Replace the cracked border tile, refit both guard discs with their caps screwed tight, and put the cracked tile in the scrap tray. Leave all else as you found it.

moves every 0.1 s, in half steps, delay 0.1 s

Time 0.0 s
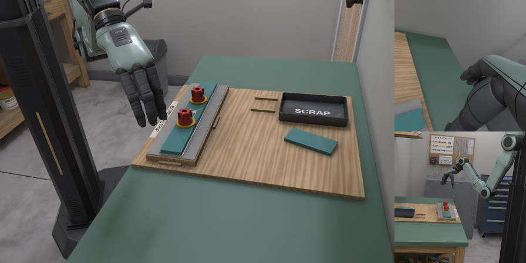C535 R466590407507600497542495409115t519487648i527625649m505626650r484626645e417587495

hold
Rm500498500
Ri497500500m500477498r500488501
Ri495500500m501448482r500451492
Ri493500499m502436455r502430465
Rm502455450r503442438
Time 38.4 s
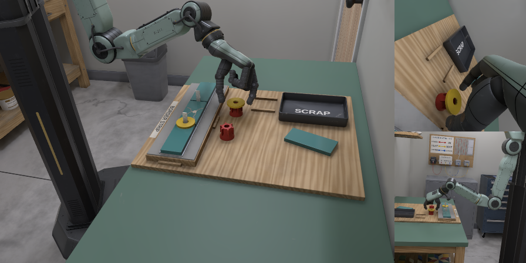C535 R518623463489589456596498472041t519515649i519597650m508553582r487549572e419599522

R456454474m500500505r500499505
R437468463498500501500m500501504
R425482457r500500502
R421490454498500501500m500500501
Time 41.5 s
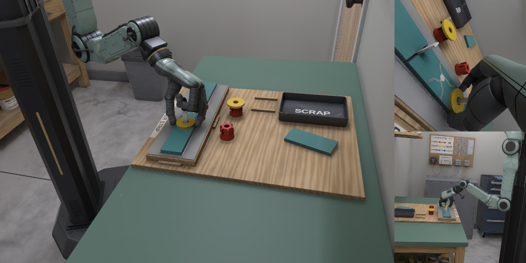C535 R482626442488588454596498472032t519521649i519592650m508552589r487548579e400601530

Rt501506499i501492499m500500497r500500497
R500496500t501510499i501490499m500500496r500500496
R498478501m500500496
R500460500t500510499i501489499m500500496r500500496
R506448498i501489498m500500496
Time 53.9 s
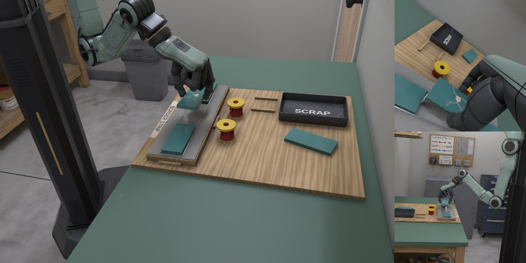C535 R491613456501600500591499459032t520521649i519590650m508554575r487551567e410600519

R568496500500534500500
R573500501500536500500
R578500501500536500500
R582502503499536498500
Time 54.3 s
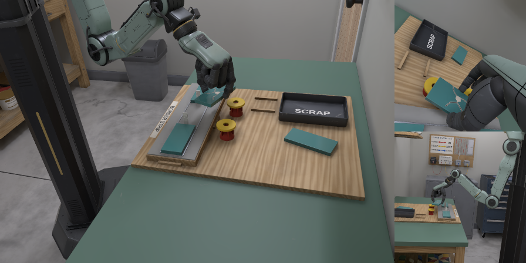C535 R506613456500600500577500436032t520521649i519590650m508554575r487551567e418599516

R586504502499536498500
R588506501500536500500
R589508500500536500500
R592510501499536498500
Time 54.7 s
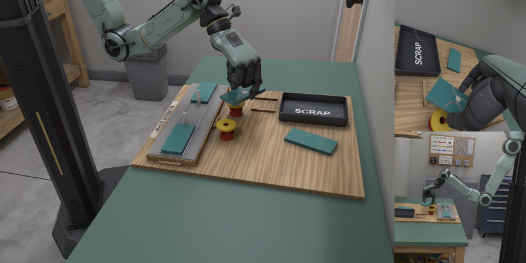C535 R525614457500600500556500417032t520521649i519590650m508554575r487551567e433595513

R593510502499536498500
R589508503499532498500
R580510501499530498500t500511498i502489498
R573510501500526500500
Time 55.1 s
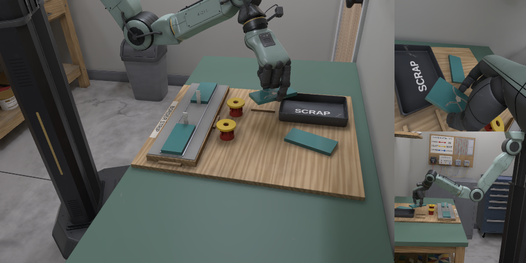C535 R546616457500600500532499405032t520521649i519590650m508554575r487551567e452586511

R565510500500522500500
R560510500499520498500
R558508500499520498500
R552508501500518500500
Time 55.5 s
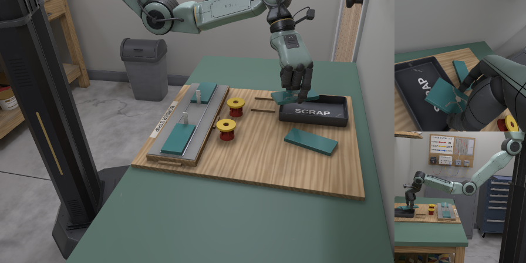C535 R560619457500600499515499401032t519521648i520590650m508554575r487551567e467574510

R546508500500514500500
R533506499499510498500
R514500500
hold
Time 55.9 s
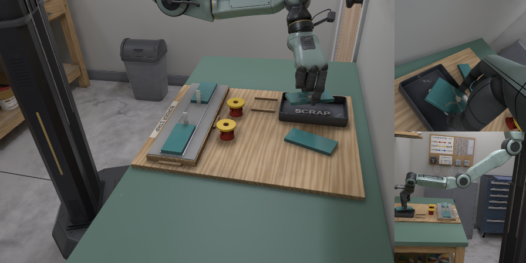C535 R569621457500600499505499400032t519521648i520590650m508554575r487551567e480561509

hold
hold
R500516500502500499500
R500532500503500498500
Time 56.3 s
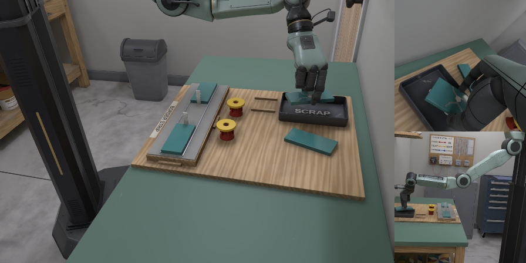C535 R569621457500600499505499400032t519521648i520590650m508554575r487551567e480561509

R500534500505500497500
R500528500505500497500
R500522500
R500520500
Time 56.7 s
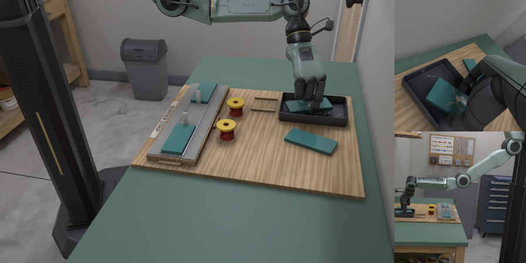C535 R569628457502600502505502400032t519521648i520590650m508554575r487551567e479561508

R500512500
R500508500
hold
hold
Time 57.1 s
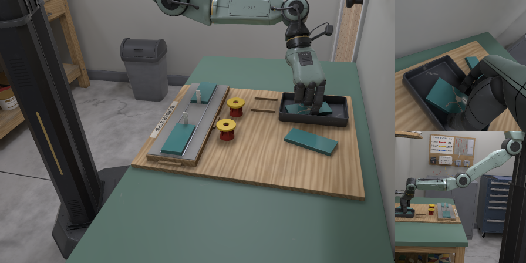C535 R569631457502600502505502400032t519521648i520590650m508554575r487551567e480561508

hold
hold
R498502501502500499500t500506500i500495500
R498502501501500497500t500501500i500499500
Rt500499500i500501500
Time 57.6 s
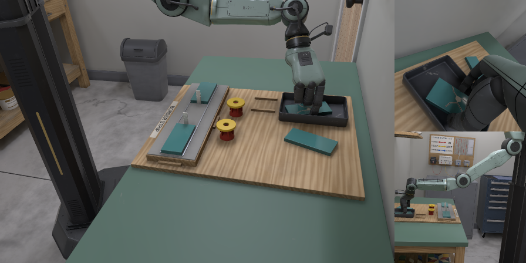C535 R569631457503600502505502400033t519520649i520590650m508554575r487551567e480561508

hold
Rt500499500i500501500
Ri500502500
Rt500495500i500506500m500500501r500500501
R499498498t501494500i500509500m500499506r500498506
R499478498t501496500i500510500m500499507
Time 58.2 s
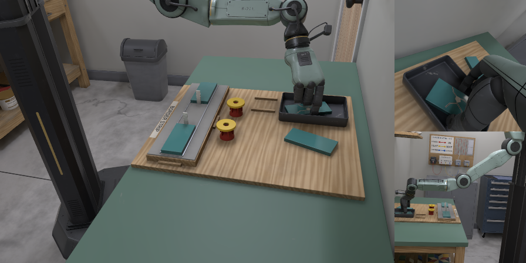C535 R569631457504600502505502400037t519517649i520592650m508554575r487551567e479562508

R500454500t500499500i499504500m500500507r500499506
R502448499501494502500i499500500m500500507r500499506
R502456499499488503500m500500506r500499506
R499472496499478506500m500499505
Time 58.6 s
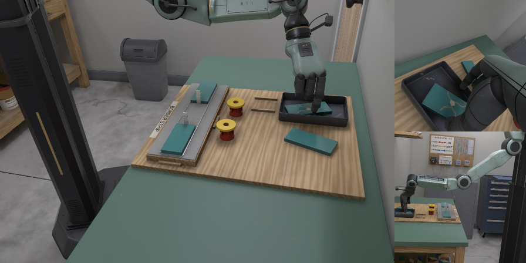C535 R569623457503600503507502400044t519513649i519600650m508553585r487549575e478563508

R500488493498468508500
R501494490498466508500
R499494488497466509500
R498496489496466508500
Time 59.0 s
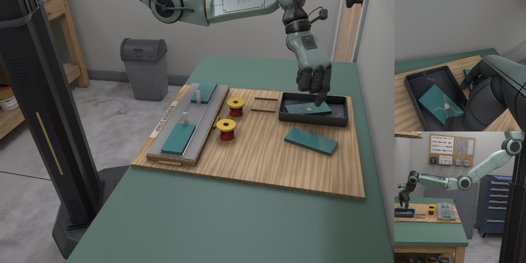C535 R569619456497600501528502404043t519513649i519599650m508552589r487548579e475566507

R498498489496466508500
R497498488496466508500
R498498487494466506500
R498500487494466506500
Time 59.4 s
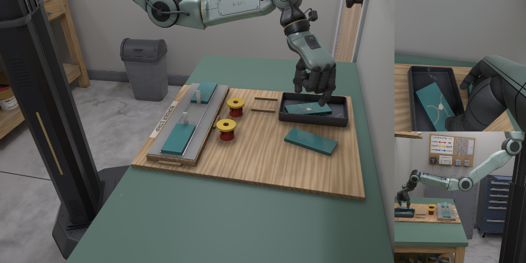C535 R568618453491599496552502415043t519513649i519599650m508552589r487548579e473568505

R497500488494466506500
R495500486494466506500
R495500486493466504500
R497500485493466504500
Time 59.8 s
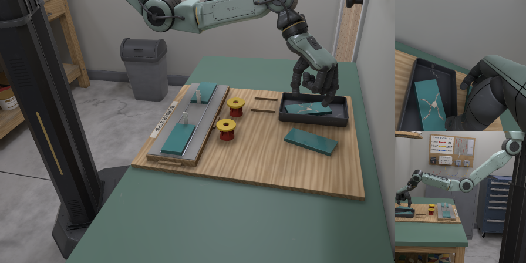C535 R567618449487599489573501432043t519513649i519599650m508552589r487548579e469570503

R495500486493466504500
R495500486492464503500
R494502484492466503500
R494502484492466503500
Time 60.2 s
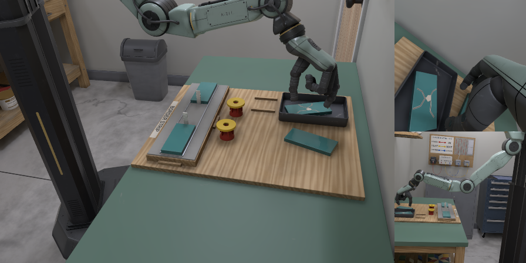C535 R567618446489597480589501454043t519513649i519599650m508552589r487548579e466573501

R495502486492466503500
R494502484491466501500
R493502483491466501500
R493502483491466501500
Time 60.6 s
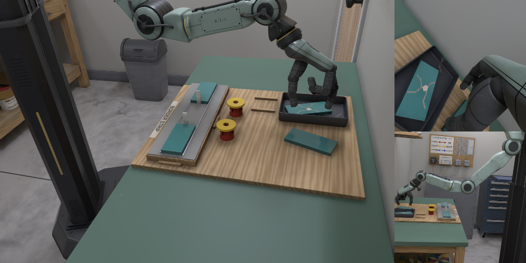C535 R566619442493595471598500479043t519513649i519599650m508552589r487548579e463574499

R493502483490466499500
R493504483492466498500
R493504483492466498500
R492504481492466498500
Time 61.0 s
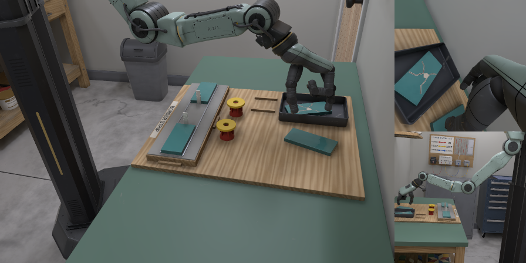C535 R565619438502593463600500505043t519513649i519599650m508552589r487548579e460576495

R492504481492464498500
R492504481492464498500
R492504481492466496500
R491504480492466496500
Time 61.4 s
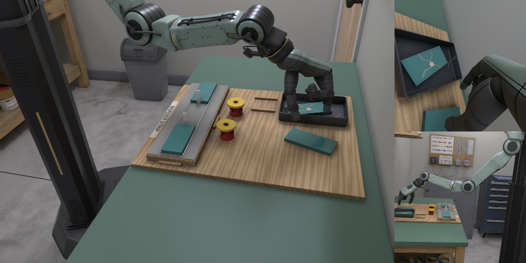C535 R564620434514590459595500532043t519513649i519599650m508552589r487548579e458575491

R491506480492466496500
R492504477492466496500
R492506477494466494500
R492506477494466494500
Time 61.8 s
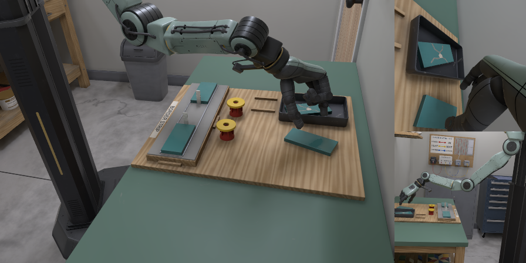C535 R562621429528587459583500556043t519513649i519599650m508552589r487548579e456573485

R492506477494466494500
R492506477496468493500
R491506480496472493500
R495504489496484498500
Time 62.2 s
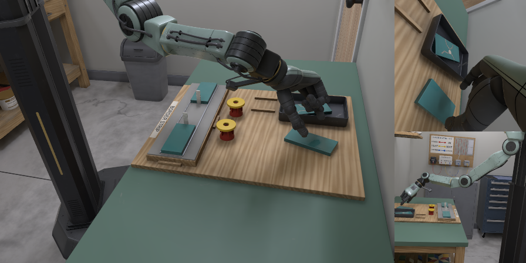C535 R561622424543583464566499575043t519513649i519599650m508552589r487548579e457567477

R499502498
hold
R500500500500500500500
hold
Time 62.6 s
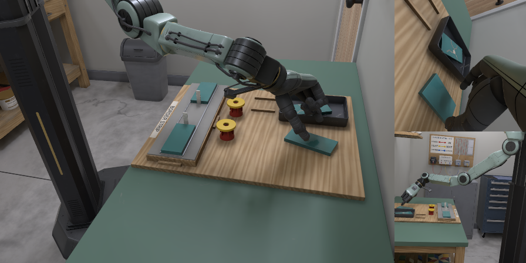C535 R561623423546582466560499580043t519513649i519599650m508552589r487548579e458564474

hold
R500516500
R501532502
R501534502
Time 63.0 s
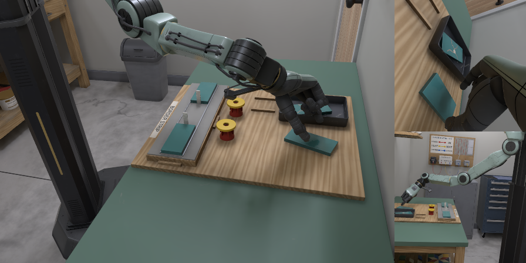C535 R561624422546582466560499580043t519513649i519599650m508552589r487548579e458563474

R500528500
R500522500
R498518501
R498514501
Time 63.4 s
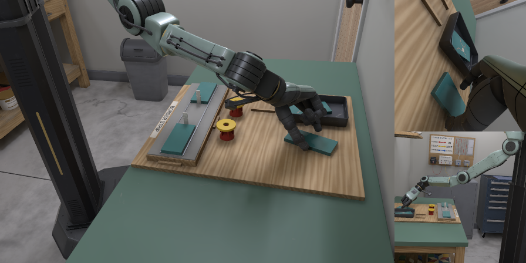C535 R561631423546582466560499580043t519513649i519599650m508552589r487548579e459561473

R500510500
Rt501500500
hold
hold
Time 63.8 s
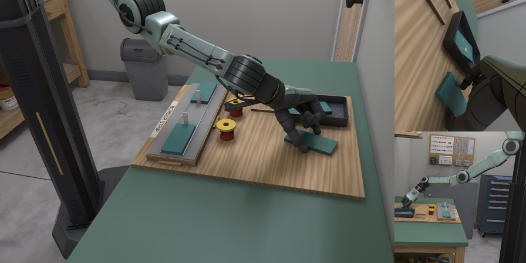C535 R561633423546582466560500580043t518514649i519599650m508552589r487548579e460560473

R500506500502500499500t501503500i500496500
Rt501507500i500492500
Rt501510500i500490500
R501504502t502512500i501490500
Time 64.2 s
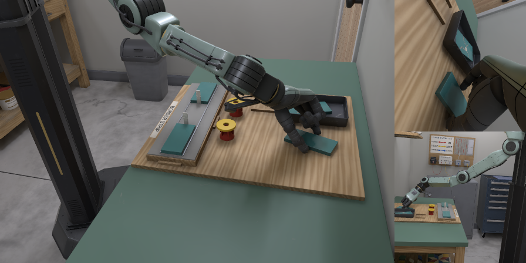C535 R561633422546582465561500580041t518514648i519596650m508552589r487548579e460561473

Rt502503500i501497500
Rt503505499i502494499m500500497r500500497
Rt503509499i502491499m500499496r500500496
hold
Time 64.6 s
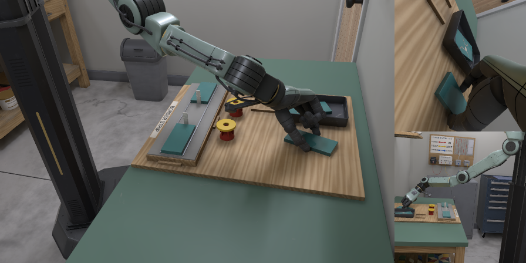C535 R561633422546582466560499580033t517519648i519591650m508552589r487548579e460561473

Rt502512499i501489499m500500496r500500497
Ri501488499m500500496r500500497
Rt502512499m500500496r500500497
R498502501i502488498m500500496r500501497
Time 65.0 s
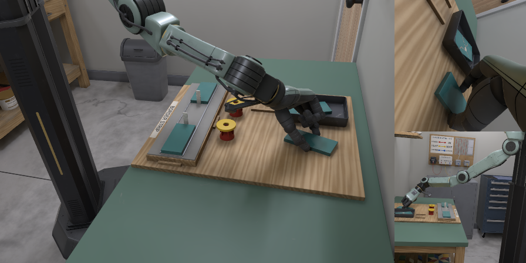C535 R561633423547582466560499580031t517521648i519590650m508552583r487548574e460561473

R497500502505506504500m500500496r500501497
R492498503511514509500
R486496505515518512500m500501497r500501497
R483496504519522514500
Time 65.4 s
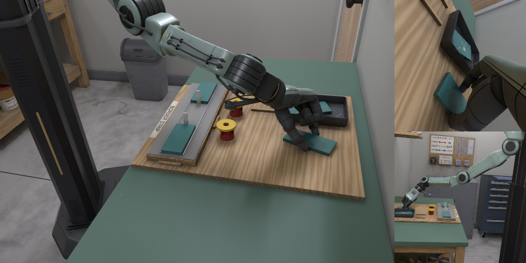C535 R560632423542585467564498577031t517521649i520589650m508552578r487549570e459562473

R485496503521524513500
R485498503521522513500t505512498m500502499r499502499
R485500503522522514500
R485500503520524515500
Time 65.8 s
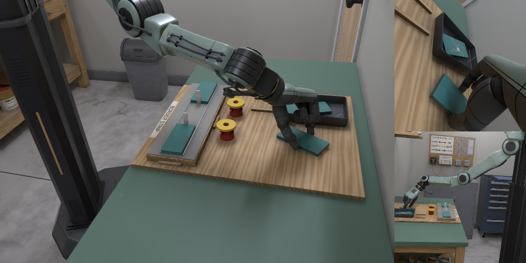C535 R556632424528592474577495564032t516521648i520589650m508553576r486551568e459563474

R483500504519524514500
R483500504521522513500
R482500502521522513500
R482502502522524514500
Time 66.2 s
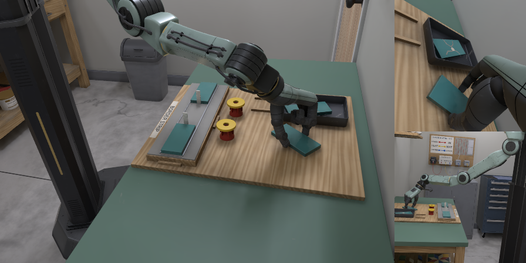C535 R552632425514598485587495549032t517521648i520590650m508554576r486552567e459562473

R485502503519522514500
R487500502517520510500
R491500501513514508500
R496500501
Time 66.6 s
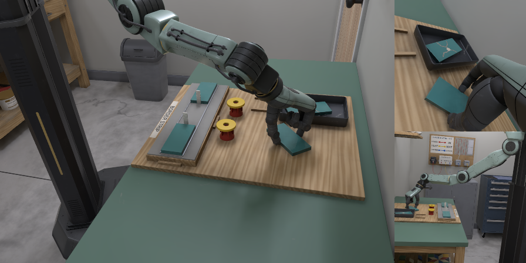C535 R548632426503600498594498533032t518521648i520590650m508554576r486552567e459560472

hold
hold
R500504500t502510499i501489498
R500508500t502508500i500492499
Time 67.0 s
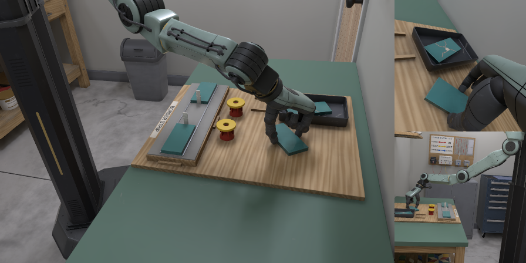C535 R547632426501600501595499531032t519521648i520590650m508554576r486552567e460560471

Rt502506500i500494499
Rt501505500i500495500m500499502r501499501
Rt501504500i500496500m500499503r501498503
Rm500499504r500498504
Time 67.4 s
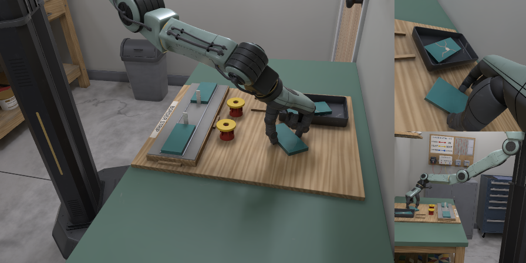C535 R548632426501600500595499531033t519521649i519590650m508554576r486552568e460559471

Rt501503500m500499504r500499504
Ri501496500m500499504r500499503
Rt501504500i501495500m500500503r500499503
Rt501508499i501491499m500500501r500500501
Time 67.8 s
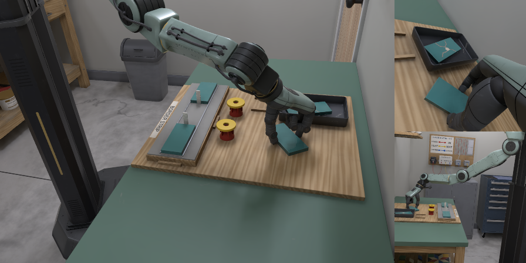C535 R548632426501600500595499531032t519520649i519590650m508553581r486550572e460559471

Rt501512499i502488498m500500498r500501498
Ri501488498m500500496r500501497
R498504501t500513498i501488498r500501497
R498502501m500500497r500501497
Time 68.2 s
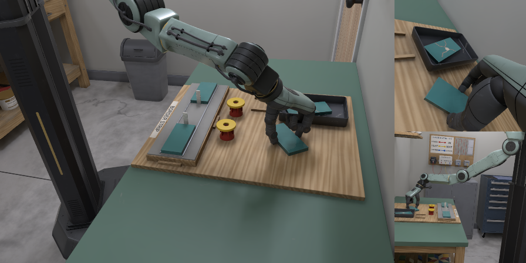C535 R548632426501600500595499530032t519521649i520590650m508553580r486550571e460559471

R500498500m500501497r500501497
R500494500
R500486500
R498468501499504498500
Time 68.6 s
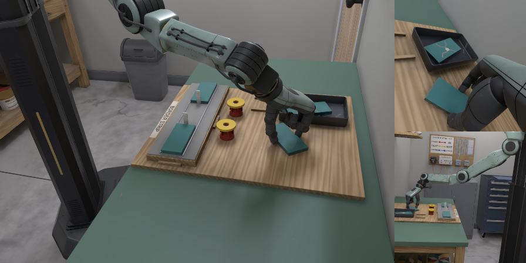C535 R547631426501600501595499531032t519521649i519590650m508554576r486551568e460560471

R493452504499508498500
R481456511500510500500
R471466515498512501500
R468472517498514501500
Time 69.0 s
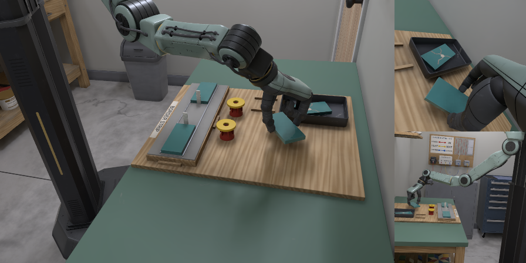C535 R544623427501600500597499524032t518521649i519590650m508554576r486551568e456566475

R466474518498514501500
R457476522498514501500
R447478526498516501500
R442480529498518501500
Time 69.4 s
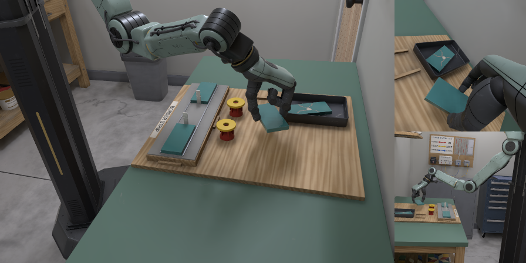C535 R536617432501600497599499513032t518521649i519590650m508554576r486551568e448577483

R433482533497518502500
R426484538497520502500
R421486541497522499500
R415488543496522501500
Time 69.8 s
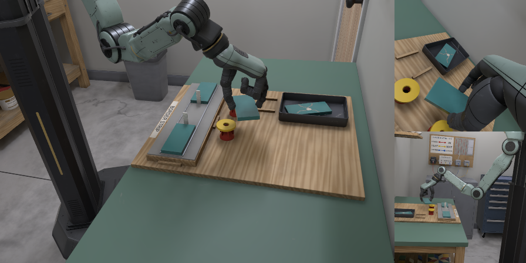C535 R520613439501600494600499497032t518521649i519590650m508554576r486551568e436588493

R413492542497522502500
R414496541499520503500
R415500543499520503500
R417502541497520502500
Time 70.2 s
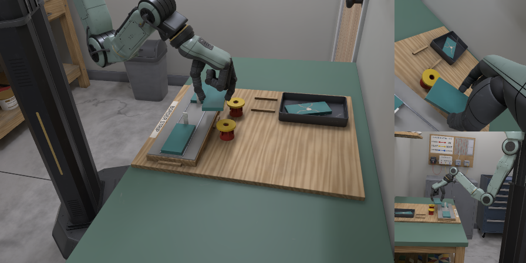C535 R501611449500600492598499481032t518521649i519590650m508554576r486551568e422596507

R430506535497514502500
R449508525499510503500
R472506512
R492502503501502502500
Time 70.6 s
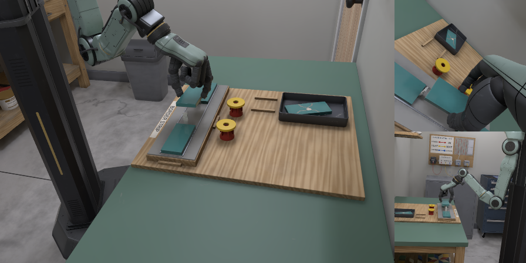C535 R487612456498599490596499471032t519521649i519590650m508554576r486551568e410600519

hold
Rt499512498i502487498m500500499r500501499
hold
R500504500498500501500
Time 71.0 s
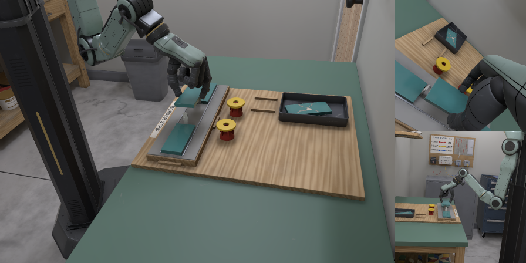C535 R487612456498600490595499470032t518521648i519590650m508554576r486552567e409600520

R501508502
R501510502498500501500
R500508500
R501506502
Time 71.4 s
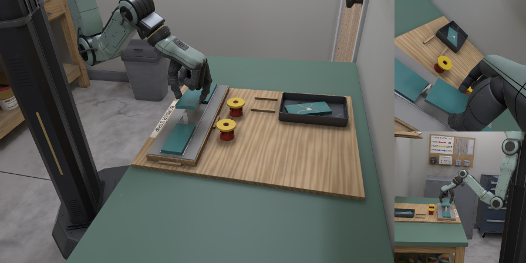C535 R487614456497599489595500470032t517521648i520590650m508554575r486552567e409600521

R502504506
R501504504502500499500
R501504502503500498500t502512499
R499508498509500499500
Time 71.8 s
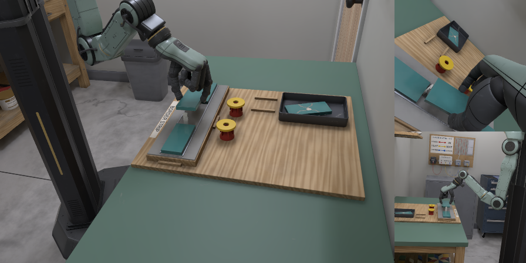C535 R487616456497599490595499470032t517521648i520590650m508554575r486552567e408600522

R499512496514500500500
R499518496516500502500
R499526496511500505500
R501530497506500508500
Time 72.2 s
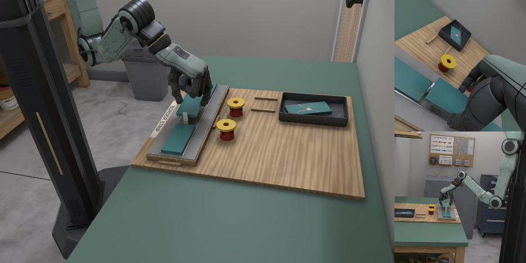C535 R487619456497600500595503470032t518521649i520589650m508554575r486552567e410600519

R502530499503500508500
R500524500501500504500
R500518500t501498500i499505501m500499507r500497506
R500516500t501496501m500499514r500496513
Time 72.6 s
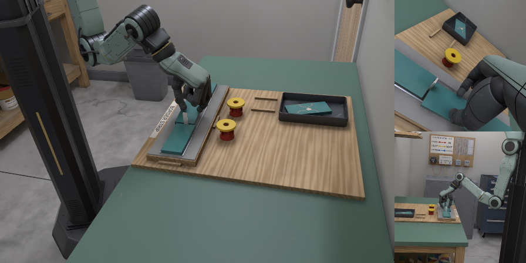C535 R487624456492600502595508471016t519530648i521577648m508554576r486552567e410600518

R502516499t501495501
R503516501500500500500t500496502m500500503
Rt500496502m499500502
R497516502
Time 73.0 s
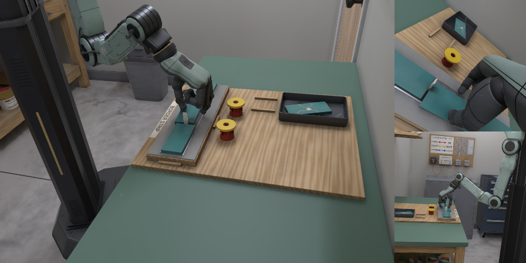C535 R488624455491600502595509470023t520527648i520586650m508552587r486548580e411600518

Rt500497501
R502502499500500500500
Rt500496501
Rt500498500
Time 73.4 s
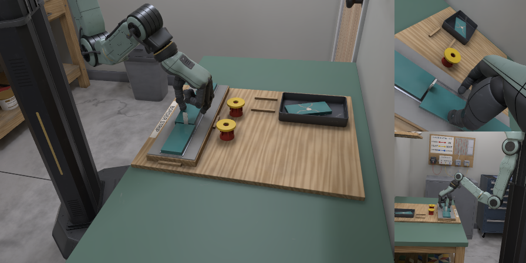C535 R488624455490599502595510470025t520525649i520586650m508552589r486548580e412600517

Rt500501499
hold
Rt500501500
R500492500499500498500t500496500i500504500
